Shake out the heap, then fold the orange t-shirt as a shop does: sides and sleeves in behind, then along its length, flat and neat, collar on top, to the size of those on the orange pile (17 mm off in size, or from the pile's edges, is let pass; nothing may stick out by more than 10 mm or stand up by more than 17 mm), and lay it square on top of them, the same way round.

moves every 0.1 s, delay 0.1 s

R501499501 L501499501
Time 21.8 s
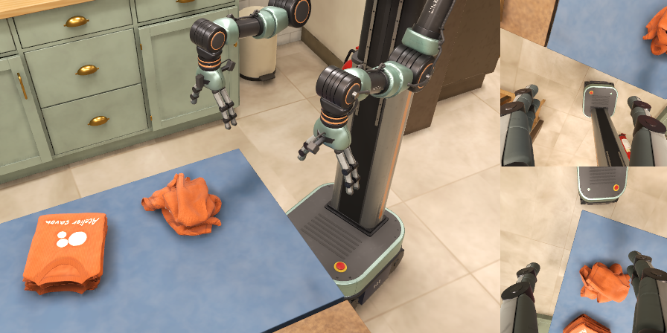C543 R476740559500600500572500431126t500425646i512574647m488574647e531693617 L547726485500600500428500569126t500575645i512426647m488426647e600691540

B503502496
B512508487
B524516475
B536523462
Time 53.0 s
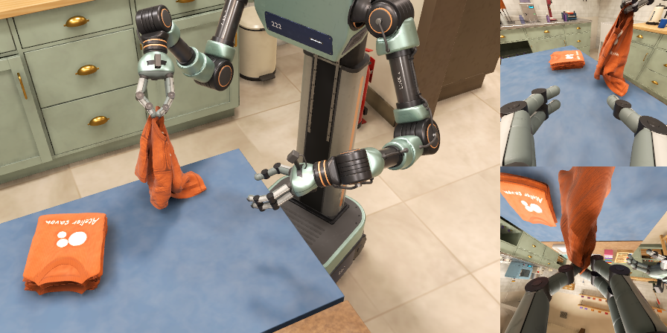C543 R447713523509562422594520527000t500489645i512501646m488500647e475739606 L508740484408539509511503599069t500544646i512457647m488457647e616740534

R505496501498492506500 L503494503503496504500
R502497501499495503500 L501496502
R501498501500498501500
hold
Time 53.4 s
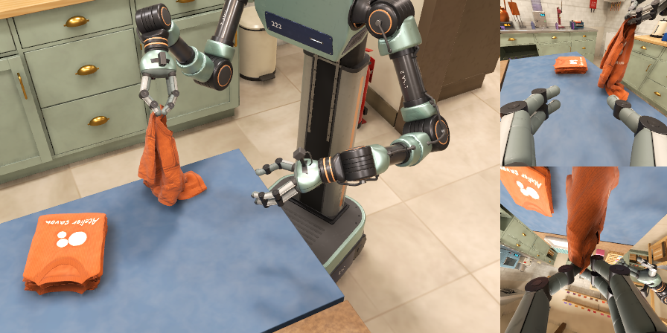C543 R449712523513561422589527536000t500489645i512501646m488500647e474739605 L509738485406535506506500600069t500544646i512457647m488457647e619740535

hold
hold
hold
L500498502
R500499502
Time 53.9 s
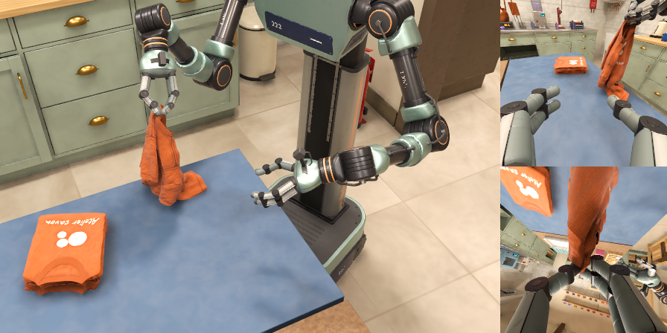C543 R449712523513561422590527536000t500489645i512501646m488500647e474739605 L509738485406535506506500600069t500544646i512457647m488457647e619740535

hold
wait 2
R500498502 L500497501
R500494502e499495500 L500494501e499496500
R500489501e500489500 L500489501e499490501
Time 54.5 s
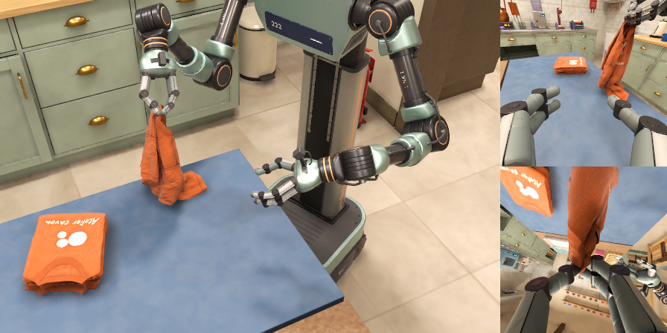C543 R449712523513562422590527536000t500489645i512501646m488500647e474738605 L509737485406535506506500600069t500544646i512457647m488457647e619739535

R500484501e500484500 L500484502e499485501
R500480502e499480500 L500479502e499482501
R500475502e498477498 L500475502e499479499
R500472502e497475497 L500472501e499478498
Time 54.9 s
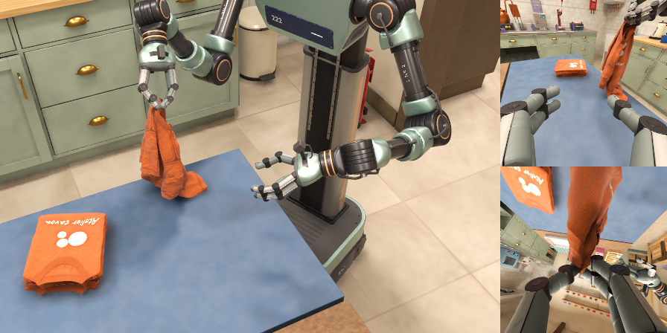C543 R449705523513561422590527536000t500489645i512501646m488500647e474730605 L509730485406535506506500600069t500544646i512457647m488457647e619731535

R500473501e498475497 L500473501e499477498
R500476501e499477499 L500476501e499478500
R500477502e500478500 L501477502e499479501
R500478502e500478500 L501478502e499479501
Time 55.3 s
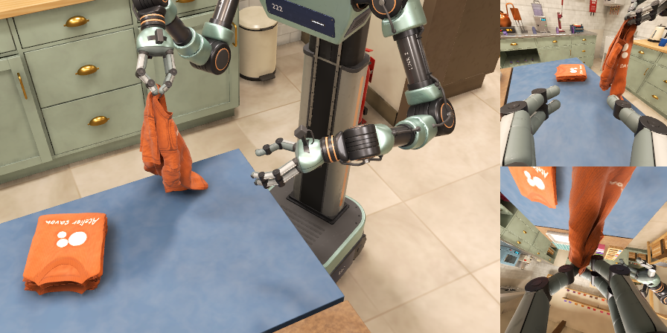C543 R449694523513562422590527536000t500489645i512501646m488500647e474721605 L509720485406535506506500600069t500544646i512457647m488457647e619722534

R500477502e500478500 L500477502e499479500
R500478502e500478500 L500478501e498480501
R500478502e500478500 L500477501e498480500
R500478501e500478500 L500478501e498479501
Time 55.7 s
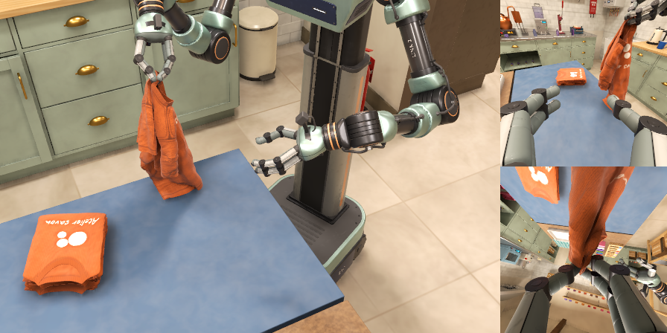C543 R449685523513562422590527536000t500489645i512501646m488500647e474711605 L509711485406535506506500600069t500544646i512457647m488457647e619713534

R500477501e500478500 L500477502e498479501
R500476502e500477499 L500477502e499479500
R500476502e499477499 L500475502e499478500
R500477502e500478499 L500476501e499479500
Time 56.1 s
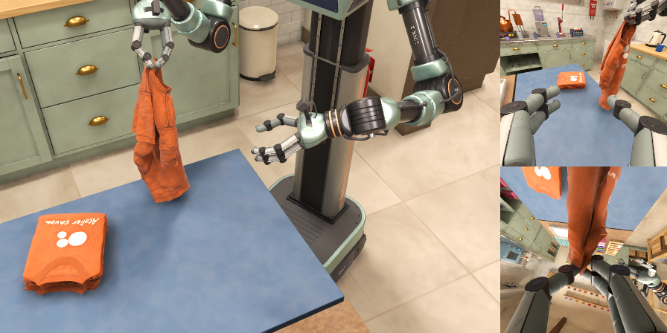C543 R449676523513562422590527536000t500489645i512501646m488500647e474702605 L509702485406535506506500600069t500544646i512457647m488457647e619704534

R500477502e500478499 L500477501e499479500
R500477502e500478500 L500478501e499479500
R500478501e500478500 L501478502e499479501
R500478501e500478500 L501477502e499479501
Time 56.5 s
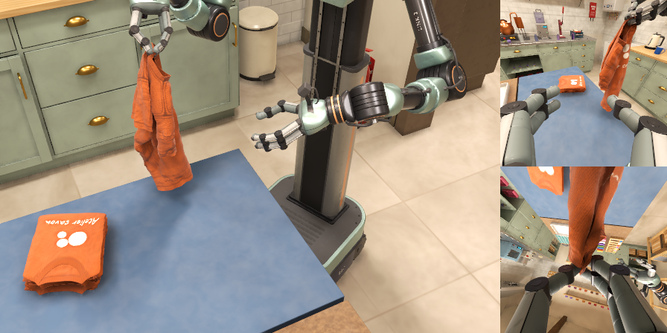C543 R449667523513561422590527536000t500489645i512501646m488500647e474693605 L509692485406535506506500600069t500544646i512457647m488457647e619694534

R501477502e500478500 L500477502e498479500
R501477502e500478500 L500477501e498480500
R500478502e500479500 L500478501e498480501
R500482502e501480502 L500481501e498481502
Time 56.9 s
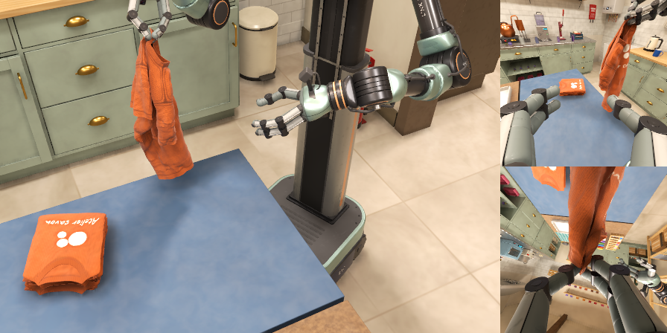C543 R449658523513561422590527536000t500489645i512501646m488500647e474684605 L509683485406535506506500600069t500544646i512457647m488457647e619685534

R500486502e502483503 L500485502e497483503
R500491502e501489502 L500491502e498490503
hold
hold
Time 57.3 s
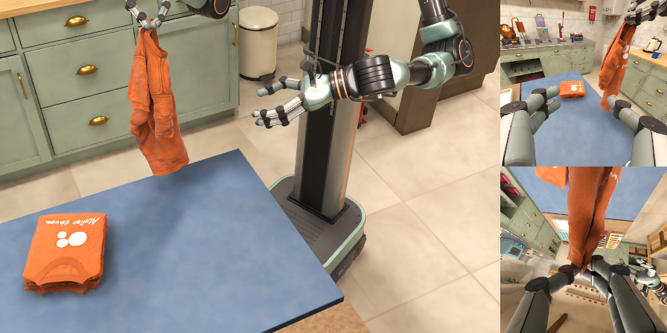C543 R449653523513561422590527536000t500489645i512501646m488500647e475680606 L509679485406535506506500600069t500544646i512457647m488457647e619680535

L500498501
hold
hold
hold
